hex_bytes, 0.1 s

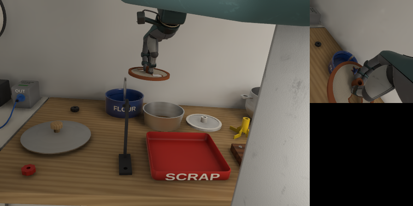R 0 184 744, -3 100 0, -30 -1 95, 13, tips 15 31 124, 24 59 125, 6 59 125. Camera 384, 3 37 93, 100 -9 0

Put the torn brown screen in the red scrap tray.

79D6C985A7E2805843FFF7EB7F9806800800800800800800
